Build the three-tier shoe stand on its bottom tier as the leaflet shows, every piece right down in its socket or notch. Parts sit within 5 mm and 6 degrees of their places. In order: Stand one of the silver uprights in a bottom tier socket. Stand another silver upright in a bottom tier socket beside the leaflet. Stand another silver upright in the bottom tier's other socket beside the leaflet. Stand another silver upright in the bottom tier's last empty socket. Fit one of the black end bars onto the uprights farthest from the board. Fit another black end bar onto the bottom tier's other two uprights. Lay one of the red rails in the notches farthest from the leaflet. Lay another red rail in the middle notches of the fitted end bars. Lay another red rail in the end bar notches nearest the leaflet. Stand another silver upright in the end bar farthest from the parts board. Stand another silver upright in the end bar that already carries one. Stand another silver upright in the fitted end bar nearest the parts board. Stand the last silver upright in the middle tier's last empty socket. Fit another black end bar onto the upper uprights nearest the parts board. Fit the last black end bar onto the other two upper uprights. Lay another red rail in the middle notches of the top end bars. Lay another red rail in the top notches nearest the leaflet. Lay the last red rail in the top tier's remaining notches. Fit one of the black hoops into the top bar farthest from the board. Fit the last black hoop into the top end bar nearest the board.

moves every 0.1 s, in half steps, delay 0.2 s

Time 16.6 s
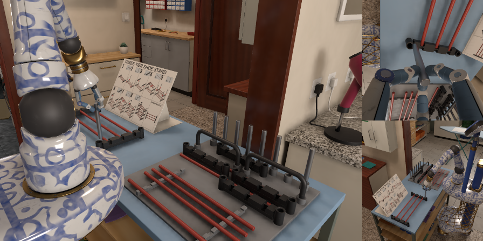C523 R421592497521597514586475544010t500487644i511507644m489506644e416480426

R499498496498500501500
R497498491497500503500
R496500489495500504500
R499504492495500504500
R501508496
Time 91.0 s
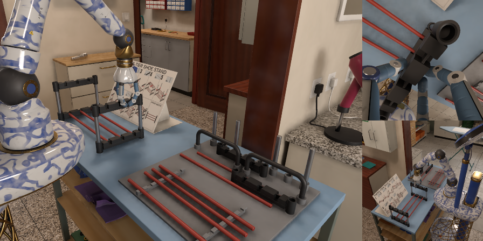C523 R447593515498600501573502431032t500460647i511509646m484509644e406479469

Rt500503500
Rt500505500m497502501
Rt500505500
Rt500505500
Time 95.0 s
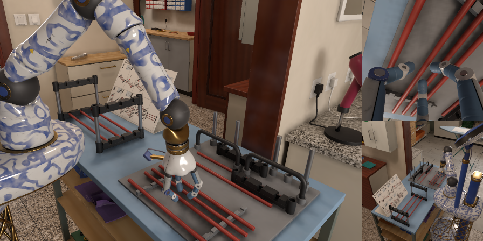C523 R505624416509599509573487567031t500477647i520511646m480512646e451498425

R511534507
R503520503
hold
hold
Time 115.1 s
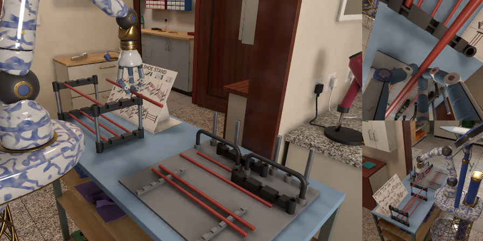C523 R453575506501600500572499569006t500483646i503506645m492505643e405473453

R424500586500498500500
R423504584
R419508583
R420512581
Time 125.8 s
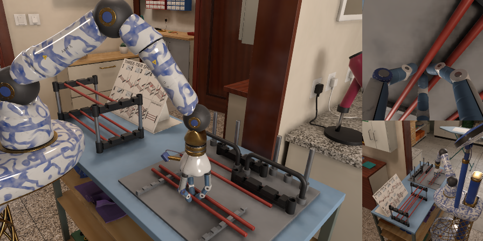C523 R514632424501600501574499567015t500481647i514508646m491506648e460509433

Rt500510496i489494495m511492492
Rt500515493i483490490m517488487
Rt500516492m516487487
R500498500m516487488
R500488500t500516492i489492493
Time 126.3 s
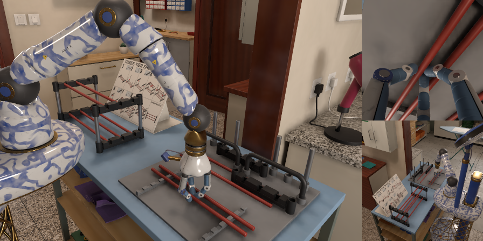C523 R514632424500600501574499567007t500483646i508506644m496506645e460509433

R500478500m515487489
R500472500i487492491m514487489
R500472500
R500472500
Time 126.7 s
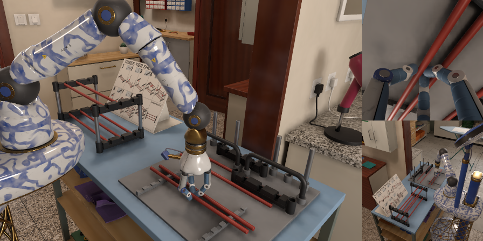C523 R514630424501600501574499567006t500483646i508505644m497505645e460508433

R500472500
R500482500
hold
hold
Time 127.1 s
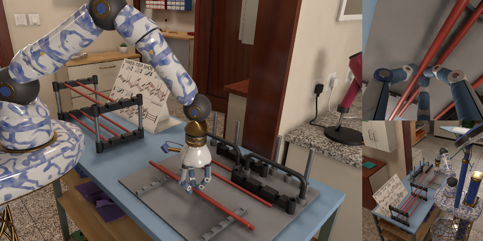C523 R514624424501600501574499567006t500483646i508505644m496505645e457504434

hold
R496480512
R488458527
R477438548i487492492m513486489
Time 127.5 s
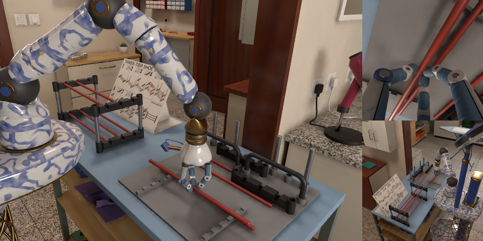C523 R514624424500600501574499567006t500483646i508505644m496505645e457504434

R470430566
R463432576500502500500
R460434580
R456438581
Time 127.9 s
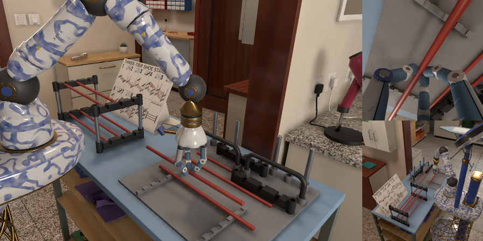C523 R510612433501600501574499567006t500483646i508505644m496505645e449495439

R455440583
R452444587
R449448585503502501500
R447452586m512486490
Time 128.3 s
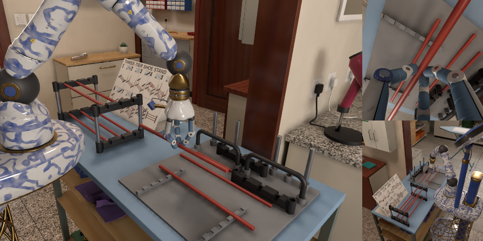C523 R500599450501600500575499567006t500483646i508505644m496505645e437485446

R446454589
R444460589
R442464588
R440466589
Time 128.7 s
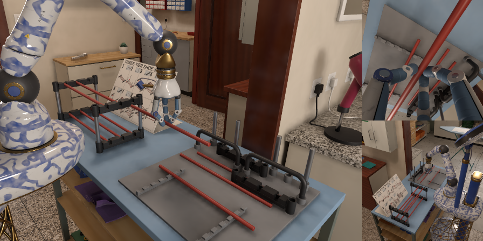C523 R489589468501600501575498566006t500483646i507505644m496505646e425479451

R439468591501502502500
R437474592
R436478590
R435480588
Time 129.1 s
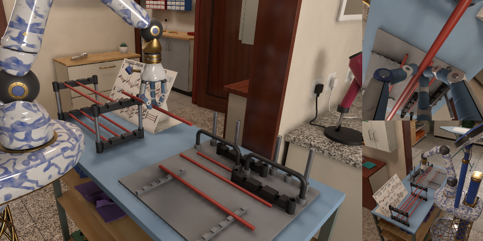C523 R476582486501600501576499566006t500483646i507505644m496505646e415476453

R433484589
R434488591
R434492591
R433494589503502501500
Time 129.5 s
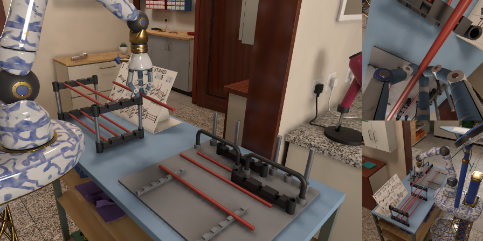C523 R463578504501600500576499565006t500483646i507505644m496505646e410475456

R432496589
R433500589
R433504589
R432508589
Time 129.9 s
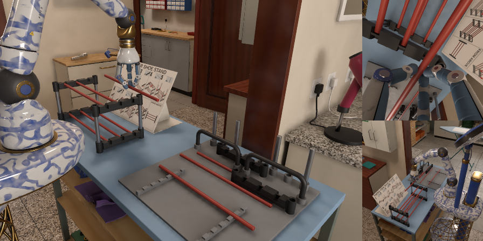C523 R448576523500600501576499565006t500483646i507505644m496505646e408477463

R432510589502500499500
R433514587m511485490
R435516586
R438520583
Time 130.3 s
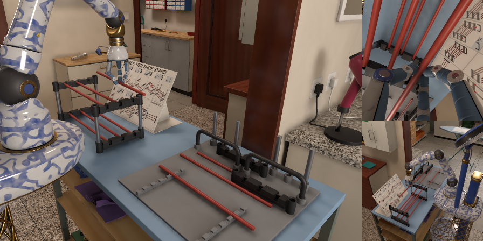C523 R434578542500600501576499564006t500483646i507505644m496505646e408481473

R447524572502502499500m516488488
R461524552
R475522532
R490512514
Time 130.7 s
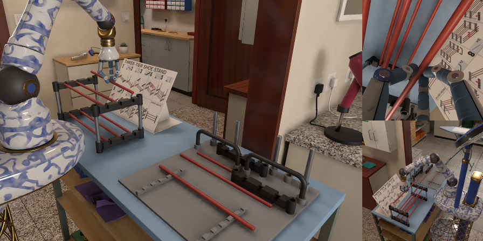C523 R421582559501600501577499564006t500483646i507505644m496505646e406487485

hold
hold
hold
R499500496
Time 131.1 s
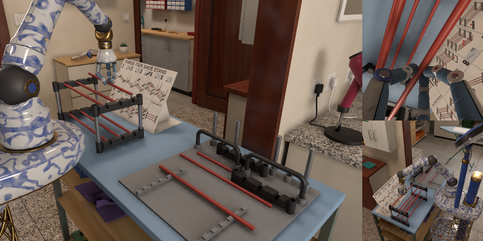C523 R418585563501600501577499564006t500483646i507505644m496505646e405490489

R497500492500498500500
R495498491501496502500
R494498489
R494500489500498500500
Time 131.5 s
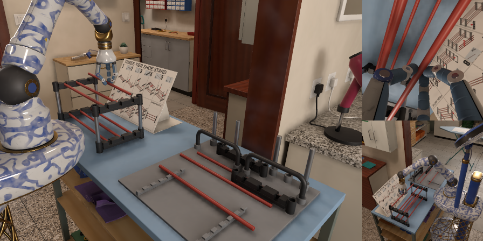C523 R418585562501600501577499564006t500483646i507505644m496505646e405489488

R497502491500498500500
R499506496
R499510498501498502500
R500512500
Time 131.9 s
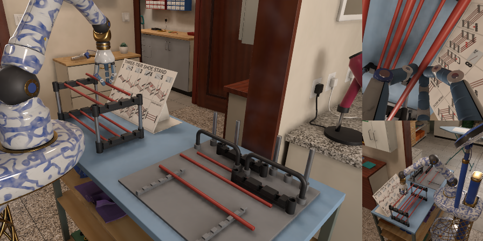C523 R416585560500600502576499566006t500483646i507505644m496505646e405488487

R500510500503500501500
R502510499
R501510497
R504508494
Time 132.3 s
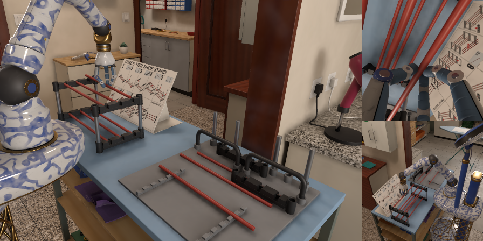C523 R416588560499600502575499566006t500483646i507505644m496505646e405489487

R506504494
R504506494
R501508497497500499500
R498510501497500497500
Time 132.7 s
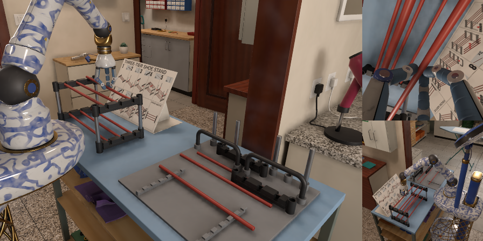C523 R417589559499600503575499566006t500483646i507505644m496505646e406489487

R497510503497500497500
R499508503497500497500t500515493m515486488
hold
hold
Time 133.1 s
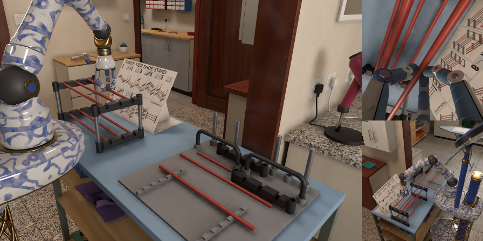C523 R417591559500600501575499566006t500483646i507505644m496505646e405490489

R499500498
hold
Rt500508496i494496496m508493494
Rt500499500i499500500m501500500
Ri501500500m499500500
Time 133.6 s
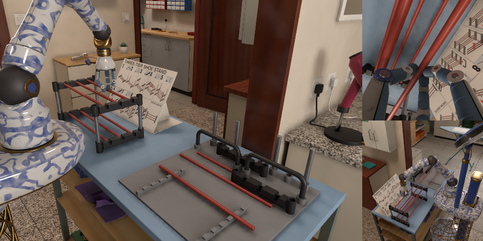C523 R417592559501600500575499566006t500483647i507505644m496505646e405490489

R500500500t500499500i501501500m499501500
Rt500499500i502501500m498501500
Rt500498500i502501500m498501500
Rt500494500i507503501m489504500
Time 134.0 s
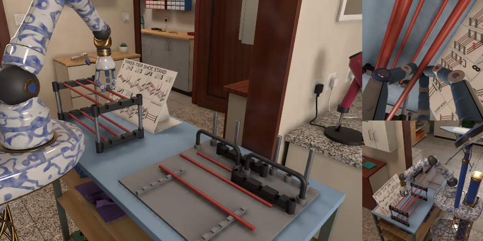C523 R417592559501600500575499566010t500480647i509506644m495506646e405490489

Rt500495500i508503502m485505500
Rt500498500i507503502m488504501
Rt500502500m494502501
R500488500t500502500i503502501
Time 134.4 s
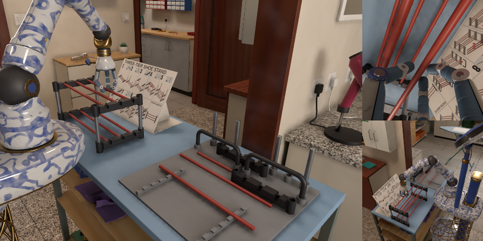C523 R417592559501600500575499566025t500475647i516509646m484510646e405490489

R500470500m499500500
R512458492i502501500
R534460476
R560464460500502500500
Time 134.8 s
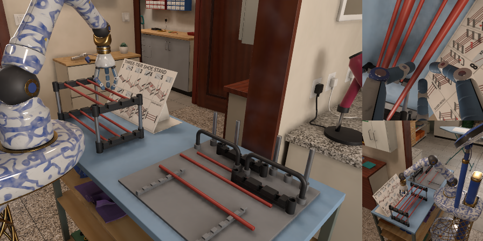C523 R417588559501600500575499566029t500477647i519511647m481511647e405489488

R579468447500504500500
R589472439501506497500
R595476437501508496500
R595480439500510494500
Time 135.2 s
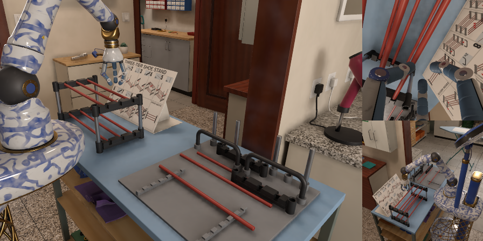C523 R430581551502600501576498565030t500477647i520511647m480511647e407485481

R596484441500512494500
R597490443502512493500
R597496445502514493500
R598502447501514491500
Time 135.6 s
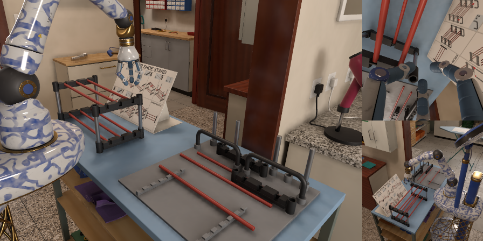C523 R451577538506600502581494559030t500477647i520511647m480511647e411481473

R600506446501514491500
R601508448504512492500
R602512447504512492500
R599514451504512492500
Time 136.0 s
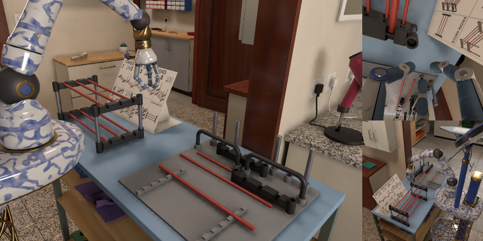C523 R472578527511599503586489550030t500477647i520511647m480511647e416482470

R600516453504512492500
R600518453504512492500
R602518452502512493500
R602518452502510493500
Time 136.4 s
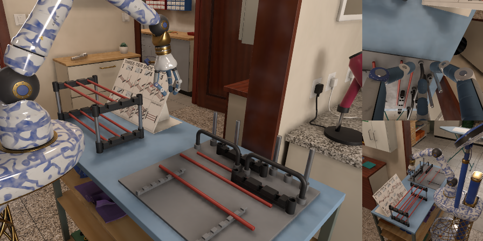C523 R493581518516599505589484543030t500477647i520511647m480511647e424485469

R600518453504510492500
R600520453504510492500
R602520452504510494500
R602520452504510494500
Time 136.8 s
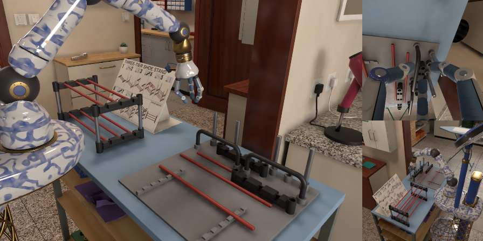C523 R514585508520598505591480535030t500477647i520511647m480511647e435491468

R602520452504510492500
R600520453504508492500
R599520455504508494500
R586518462504508494500
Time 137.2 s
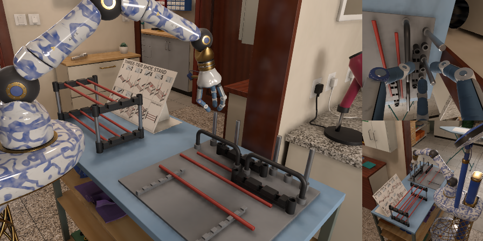C523 R535589498524597506593476528030t500477647i520511647m480511647e448501466

R566516471504508494500
R538510482502506495500
R516506492
R504500501
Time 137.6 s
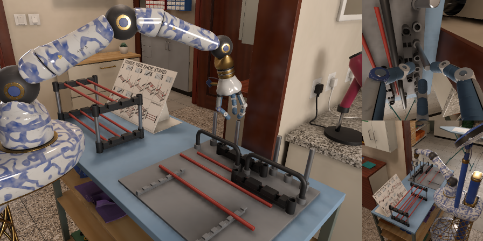C523 R552593490526596507594473522030t500477647i520511647m480511647e459514463

hold
hold
R505522509501500497500
R512544515
R513550512501500497500
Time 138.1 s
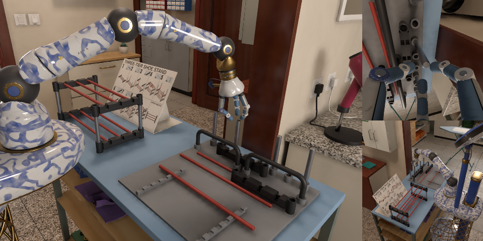C523 R553593490527596507594472521030t500477647i520511647m480511647e460516462

R508538506
R503520501
hold
hold
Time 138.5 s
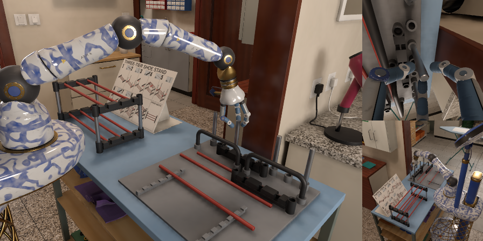C523 R555602492529595508593470521030t500477647i520511647m480511647e462521464

Rt500504500i498499500m503499500
Rt500506500i493496500m507496500
Rt500506500i491495500m504498500
Rt500506500i495497500m505497500
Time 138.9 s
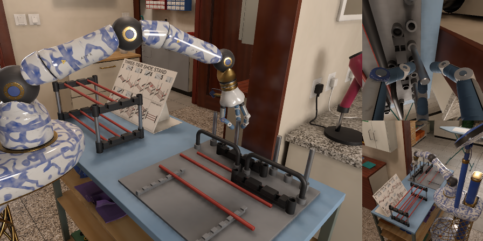C523 R555603492529595508593470521027t500479647i519511647m481511647e462522464

hold
Rt500508496i492495495m510494495
Rt500515492i481489488m520489488
Rt500520488i475486482m525485482
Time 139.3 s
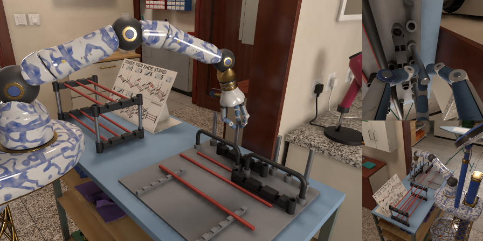C523 R555603492529595508593470521015t500485647i513507647m486508647e462522464

R500498500i476487483
R500488500t500514493i482491489m518489489
R500478500t500513493i483491489
R500472500m518489488
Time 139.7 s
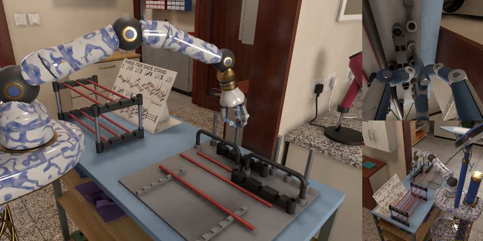C523 R555603492529595508593470521010t500487646i511506645m488507646e462522464

R500472500
R500472500
R500474500
R500484500
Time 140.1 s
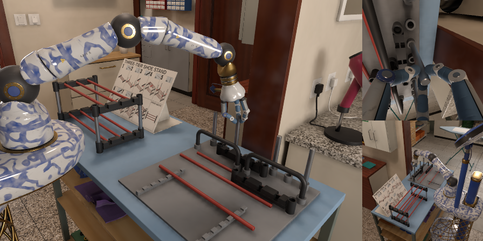C523 R555597492529595508593470521011t500487646i511506645m488507646e462520464

hold
hold
hold
R485480505
R467460514
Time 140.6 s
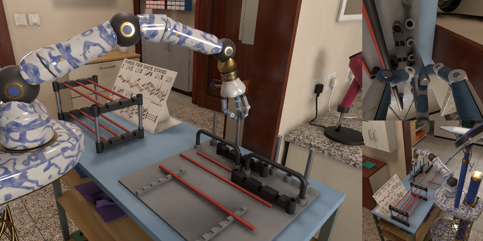C523 R555594492529595508593470521011t500487646i511506645m488507646e461519463

R440446527t500515492i481490488m520488487
R420446538501502502500t500514493i482491489m519489488
R408450547t500516491i479490486m521487485
R405454550t500518490i477488484m524486483
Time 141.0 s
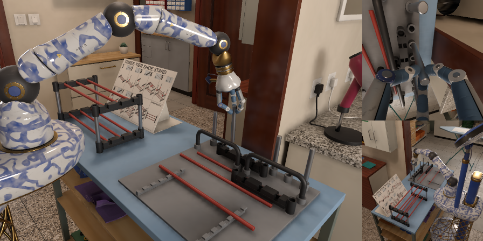C523 R549588495529595508593470521011t500487646i511506645m488507646e456510464

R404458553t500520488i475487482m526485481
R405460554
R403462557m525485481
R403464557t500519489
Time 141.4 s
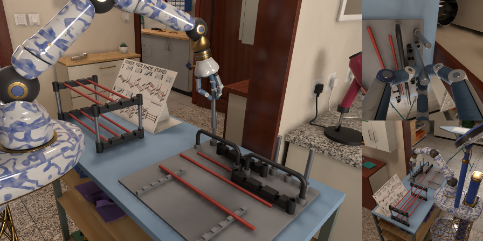C523 R530579505529595508593470520010t500487646i511506645m488507646e441495467

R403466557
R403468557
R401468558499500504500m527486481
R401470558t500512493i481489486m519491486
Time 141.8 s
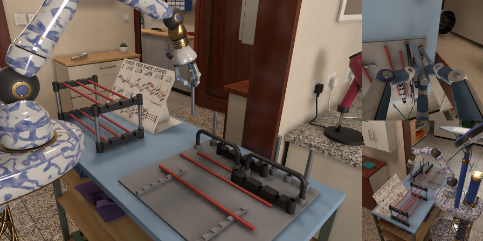C523 R509571517529595508593470520009t500489645i511505645m487506646e427486469

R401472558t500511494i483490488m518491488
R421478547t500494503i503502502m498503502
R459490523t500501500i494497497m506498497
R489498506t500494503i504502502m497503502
